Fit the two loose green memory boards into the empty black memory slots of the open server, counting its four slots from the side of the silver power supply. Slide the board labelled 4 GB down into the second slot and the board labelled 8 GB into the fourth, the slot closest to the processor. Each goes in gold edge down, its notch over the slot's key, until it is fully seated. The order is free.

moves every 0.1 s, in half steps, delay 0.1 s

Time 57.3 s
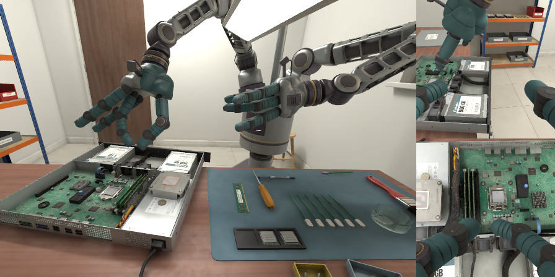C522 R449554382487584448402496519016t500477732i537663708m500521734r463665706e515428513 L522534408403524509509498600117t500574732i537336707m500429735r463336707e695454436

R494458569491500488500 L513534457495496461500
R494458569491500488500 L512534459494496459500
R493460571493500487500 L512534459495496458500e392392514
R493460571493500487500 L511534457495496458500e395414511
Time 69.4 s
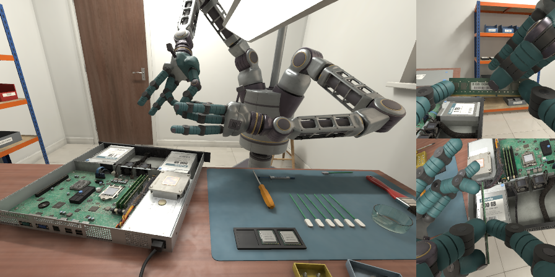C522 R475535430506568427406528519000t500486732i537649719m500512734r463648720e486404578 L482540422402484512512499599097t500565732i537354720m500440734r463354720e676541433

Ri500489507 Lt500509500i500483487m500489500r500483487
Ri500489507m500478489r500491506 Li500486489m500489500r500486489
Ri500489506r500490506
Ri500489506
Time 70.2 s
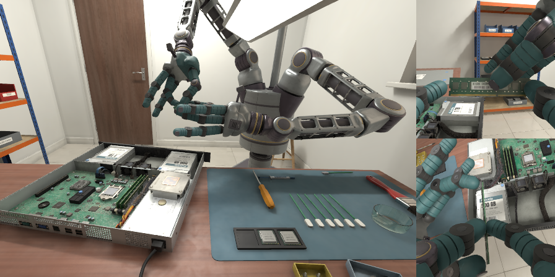C522 R475535430506568427406528519000t500486732i537625732m500512734r463631730e486404578 L482540422402484512512499599117t500574732i537336707m500429734r463336707e676541433

R480500497502498501500 L512492501
R463502489505498504500r500496501 L521488499
R463502473508500509500 L528486497
R475504460513500513500i500499500r500496501e551490413 L528486499
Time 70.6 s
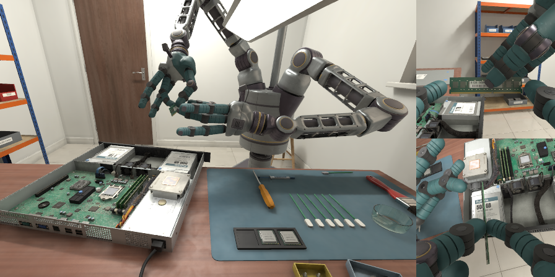C522 R469536427505570429405526519000t500487732i537625732m500512734r463626731e490402571 L486538421402484512512499599117t500574732i537336707m500429734r463336706e679539434

R482506452514500514500e557494405 L527486498
R480506448515500517500e562498401 L527486498
R479508443516500518500e570506392 L530484501
R480508435518500522500e575514386 L533482500
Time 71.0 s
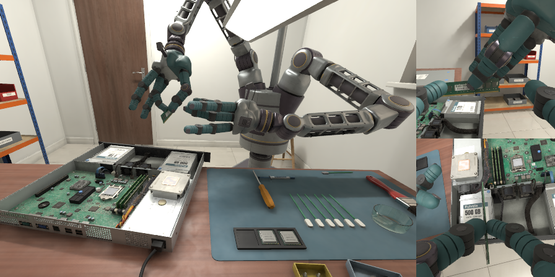C522 R465539416500577437403515519000t500487732i537624732m500512734r463624732e501402552 L491536421402484512512499599117t500574732i537336707m500429734r463336706e685537435

R479514427520500523500e581526375 L537478501
R474520416520502523500 L539472503
R474528411517502521500 L543470503
R475532409514502518500 L543470503
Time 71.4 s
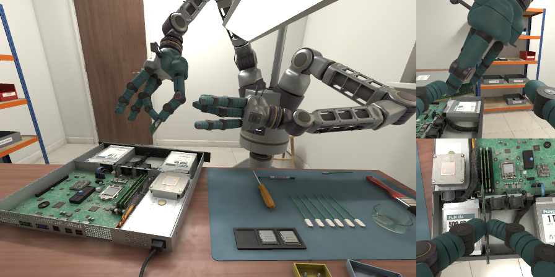C522 R460543402491584447402502519000t500487732i537624732m500512734r463624732e512407534 L498532420402484511512499599117t500574732i537336707m500429734r463336706e690533436

R473540415506502515500 L542468505
R474546416501500511500 L541468507
R473552421 L541468507
R473552421 L541466507
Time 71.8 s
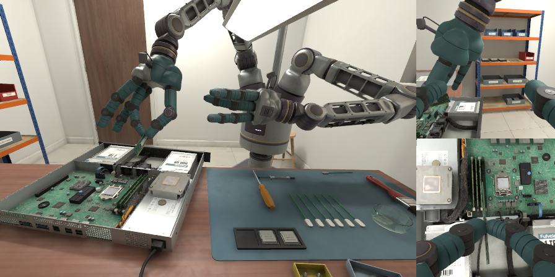C522 R454553382486587453402494518000t500487732i537624732m500512734r463624732e519429509 L509526421402484511511499599117t500574732i537336707m500429734r463336706e701526439

R477550426 L538468507
R482546435495502503500 L533472506
R488536447 L528476507
R491528460 L522480505
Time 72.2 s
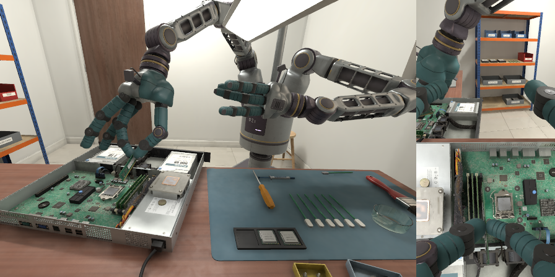C522 R450563368485587454402493519000t500487732i537624732m500512734r463624732e518450500 L516521421402485511512499599117t500574732i537336707m500429734r463336706e708520442

R494516475 L513486506
hold
hold
hold
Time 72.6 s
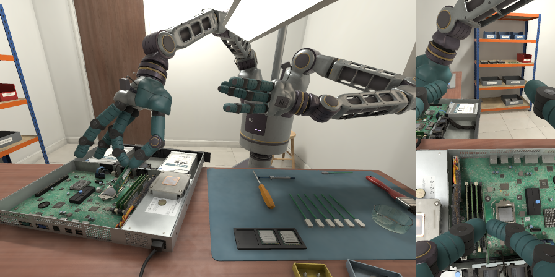C522 R449566365484587452402493519000t500487732i537624732m500512734r463624732e517455498 L518519422402484512512499599117t500574732i537336707m500429734r463336706e709519443

hold
hold
hold
R498496503
hold
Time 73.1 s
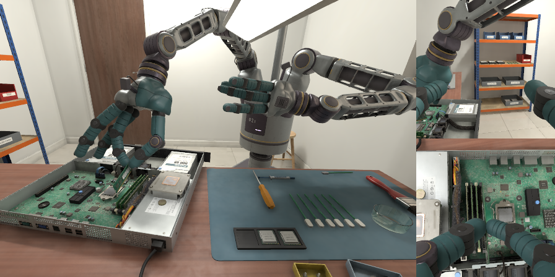C522 R449566365484586452402493519000t500487732i537624732m500512734r463624732e517454498 L518520422402484512512499599117t500574732i537336707m500429734r463336706e709519443

L498496503
hold
hold
R500506500
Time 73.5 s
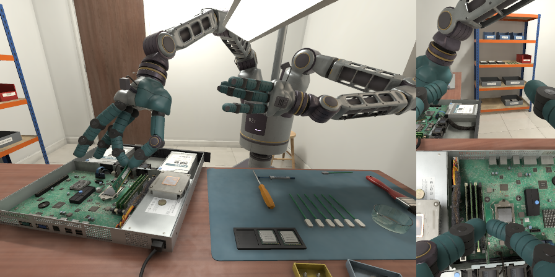C522 R449566365484586452402493519000t500487732i537624732m500512734r463624732e517454498 L517519422402484512512499599117t500574732i537336707m500429734r463336706e709519443

R502516494500498503500
R502524491 L500496503
R502522491
R500522497499500502500
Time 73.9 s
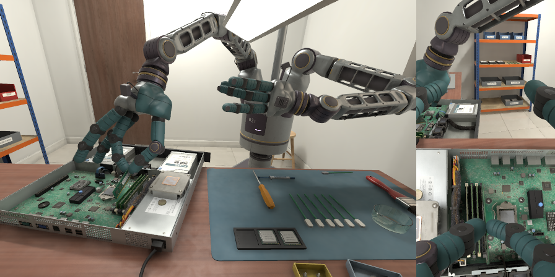C522 R449571363484586452402491518000t500487732i537624732m500512734r463624732e517460496 L517519422402484512512499599117t500574732i537336707m500429734r463336706e709519443

R500520500
R502512501499500502500
hold
hold
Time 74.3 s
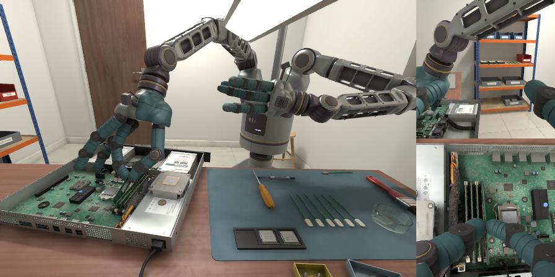C522 R449574362483586452402491518000t500487732i537624732m500512734r463624732e517462496 L517519422402484512512499599117t500574732i537336707m500429734r463336706e709519443

R501494506
hold
hold
R502498504
R502500504
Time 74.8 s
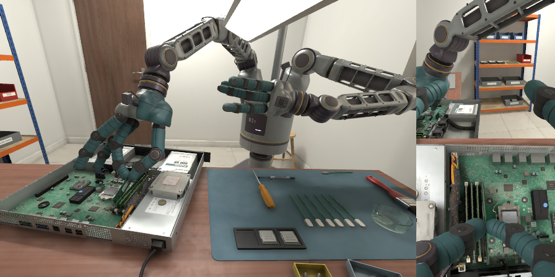C522 R449574362483586452402491518000t500487732i537624732m500512734r463624732e517462496 L517519422402484512512499599117t500574732i537336707m500429734r463336706e709519443

R502502504
R501504506
hold
hold
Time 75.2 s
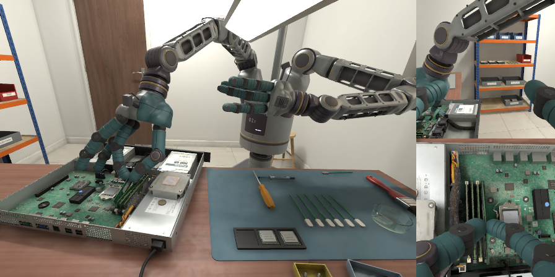C522 R450575362483586452402491518000t500487732i537624732m500512734r463624732e517462496 L517519422402484512512499599117t500574732i537336707m500429734r463336706e709519443

R499494502
R498496503
R496496505
R496496505
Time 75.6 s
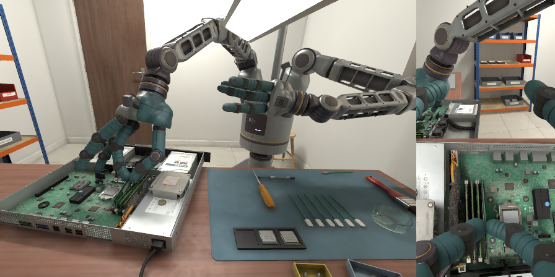C522 R449575362483586452402491518000t500487732i537624732m500512734r463624732e517462496 L517519422402484512512499599117t500574732i537336707m500429734r463336706e709519443

hold
R498496503
hold
hold
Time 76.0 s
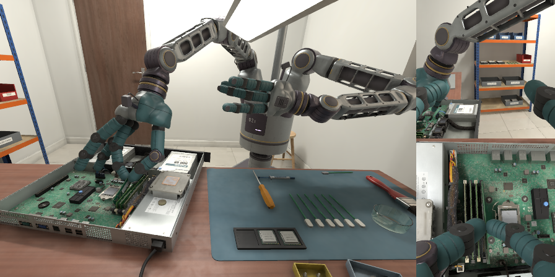C522 R449575362483586452402491518000t500487732i537624732m500512734r463624732e517463496 L517519422402484512512499599117t500574732i537336707m500429734r463336706e709519443

R502496504
R505498504
hold
R503498502
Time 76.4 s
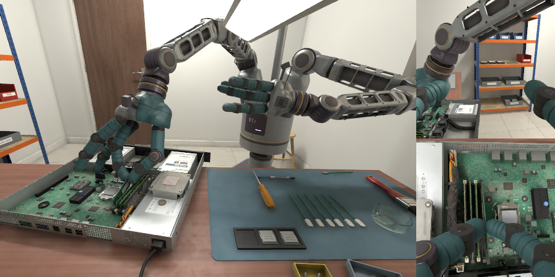C522 R449576362483586452402491518000t500487732i537624732m500512734r463624732e517463496 L517519422402484512512499599117t500574732i537336707m500429734r463336706e709519443

hold
R500496503
hold
hold
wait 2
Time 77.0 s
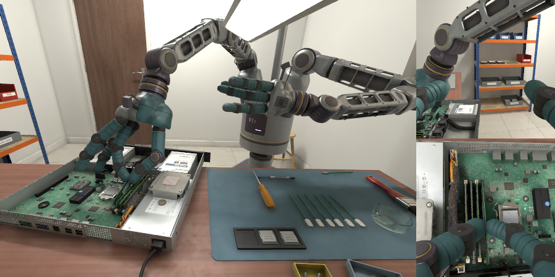C522 R449576362483586452402491518000t500487732i537624732m500512734r463624732e517463496 L517519422402484512512499599117t500574732i537336707m500429734r463336706e709519443

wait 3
R502496501
R500496500
R498496499
R498496499
R500498497
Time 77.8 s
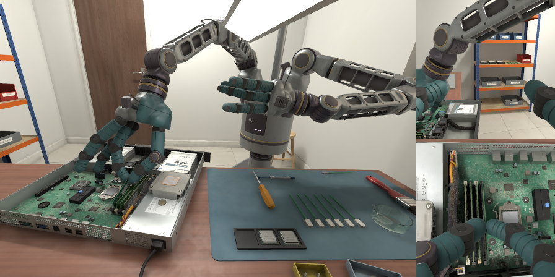C522 R449576361483586452402491518000t500487732i537624732m500512734r463624732e517464495 L517519422402484512512499599117t500574732i537336707m500429734r463336706e709519443

R501498498
hold
hold
R500494503
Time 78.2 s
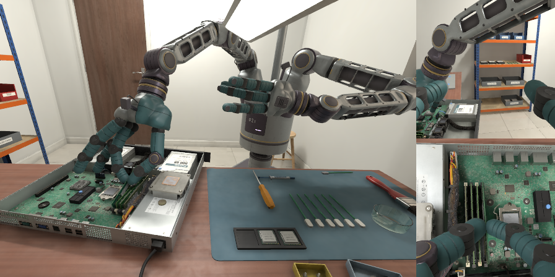C522 R449576361483586452402491518000t500487732i537624732m500512734r463624732e517466495 L517519422402484512512499599117t500574732i537336707m500429734r463336706e709519443

hold
hold
R500496503
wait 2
R500494503t500511495m500483492
Rt500504499m500494498
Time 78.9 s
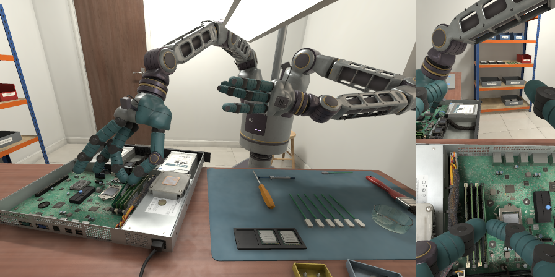C522 R449576361483586452402491518000t500486732i537624732m500512734r463624732e517466495 L517519422402484512512499599117t500574732i537336707m500429734r463336706e709519443

Rt500499500m500501500
R500496503t500499500m500501500
Rt500498500m500501500
Rt500497499m500501499
Rt500493500i500507497m500505500r500507497
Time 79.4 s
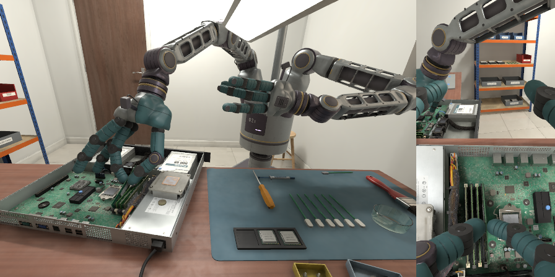C522 R449576360483586452402491518002t500485732i537624732m500515735r463624732e517466495 L517519422402484512512499599117t500574732i537336707m500429734r463336706e709519443

Rt500492500i500523488m500506500r500523488
Rt500492500i500527485m500504500r500527485
Rt500493501i500526484m500501500r500525484
Rt500493501i500518486r500518486
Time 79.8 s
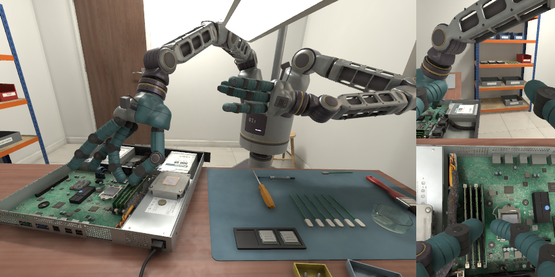C522 R449576360483586452402490518012t500480730i537647720m500520734r463647720e517466495 L517519422402484512512499599117t500574732i537336707m500429734r463336706e709519443

Rt500495502i500512490r500512490
Rt500500501r500508494
Rt500501501i500504496r500504497
Rt500502500
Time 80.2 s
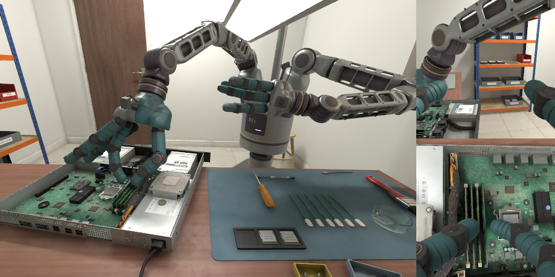C522 R449576360483586452402491518015t500476732i537657713m500519734r463663707e517466495 L517519422402484512512499599117t500574732i537336707m500429734r463336706e709519443

Rt500502500
Ri500504497
R499492504t500500501m500501500r500501499
R493476509503500500500t500499500
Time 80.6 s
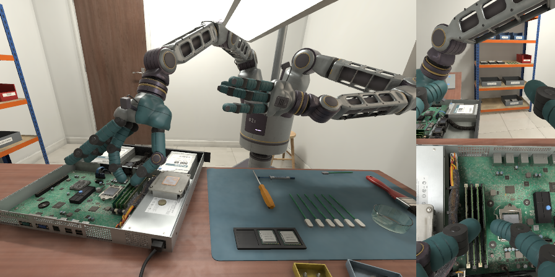C522 R449576360483586452402491518013t500478732i537655715m500519734r463663707e517466495 L517519422402484512512499599117t500574732i537336707m500429734r463336706e709519443

R485460516506500499500i500506494
R473470525511502496500i500506494
R468496531513502493500i500506494
R476512524511500496500i500504496
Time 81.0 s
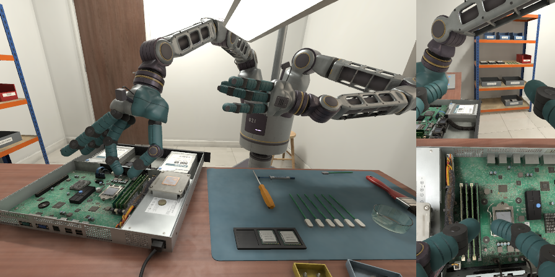C522 R445571364484589457402491519015t500477732i537657713m500520734r463664706e513471496 L517519422402484512512499599117t500574732i537336707m500429734r463336706e709519443

hold
Ri500504497
Ri500509492
hold
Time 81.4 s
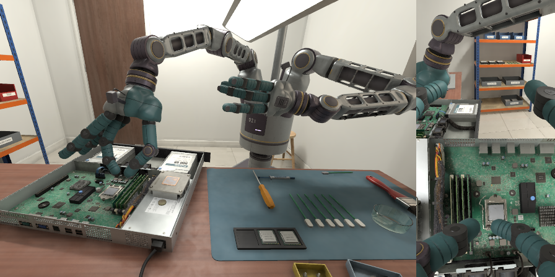C522 R443573365485590460402492518015t500477732i537656714m500520734r463664706e512475496 L518519422402484512512499599117t500574732i537336707m500429734r463336706e709519443

Ri500506494
R501498508i500506494
R501498508i500506494
Ri500504496
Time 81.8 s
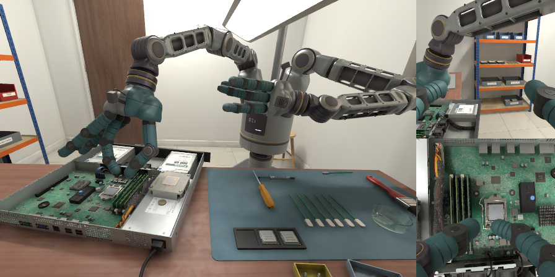C522 R443573366485590460402492518015t500477732i537658712m500520734r463664706e512474496 L517519422402484512512499599117t500574732i537336707m500429734r463336706e709519443

hold
hold
R502504507498500499500i500504496
R503508510i500508493
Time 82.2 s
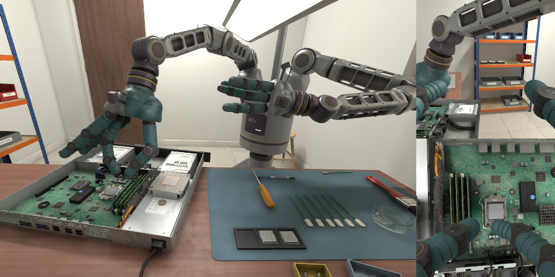C522 R443573366485590460402492518015t500477732i537656714m500520734r463664706e512474496 L517519422402484512512499599117t500574732i537336707m500429734r463336706e709519443

R503512510
R502510507500498500500
R501514506i500506494
R499518507
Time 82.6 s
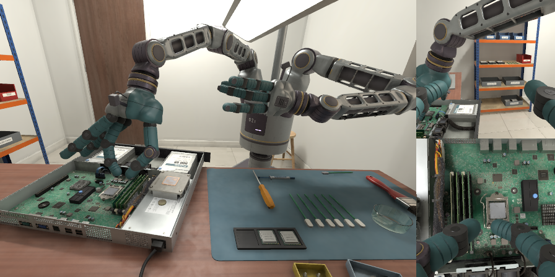C522 R444575366486590459402492517014t500478731i537661710m500520734r463664706e512474496 L517519422402484512512499599117t500574732i537336707m500429734r463336706e709519443

R499522507i500505495
R499528507t500498502i500504496
R501532508t500497502i500504496
R500538510t500496503i500504496
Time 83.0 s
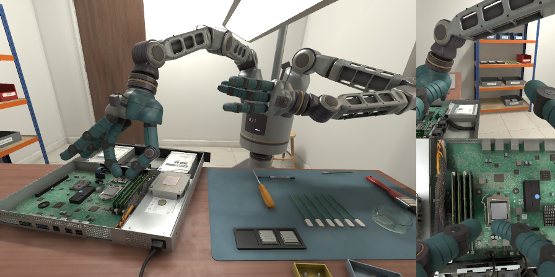C522 R444576366487590458402493517012t500480730i537659711m500520734r463664706e511474496 L518519422402484512512499599117t500574732i537336707m500429734r463336706e709519443

R498540509t500494503i500504496
R498546509t500493504i500504496
R498548509t500492504i500504496
R497554510t500491505i500504496
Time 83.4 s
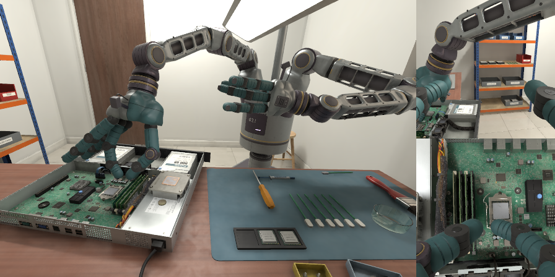C522 R445576366487590458402494517010t500482729i537656713m500520734r463664706e511475496 L518519422402484512512499599117t500574732i537336707m500429734r463336706e709519442

R497560510t500489505i500508493
R496564512t500487506
R496564512t500486507
R494560511t500484508i500506494
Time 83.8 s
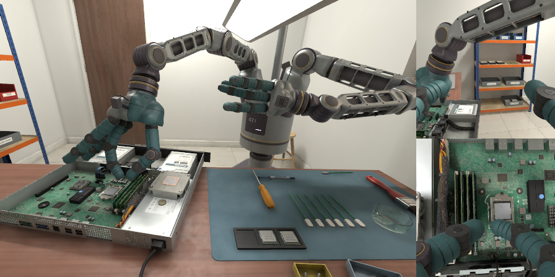C522 R445577366488589457402494517008t500484728i537660711m500520734r463664706e511475496 L518519422402484512512499599117t500574732i537336707m500429734r463336706e708519442

R491544511t500482508
R490526510t500481509
R491512508t500481508i500506494
R497500508t500483507i500506494
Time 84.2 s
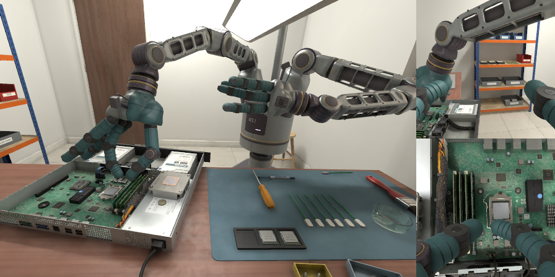C522 R444576366487590458402494517013t500479731i537659711m500520734r463664706e510475497 L517519422402484512512499599117t500574732i537336707m500429734r463336706e708519442

R502490504t500485506
R506482502
R503478500t500499500
R504476498t500502498
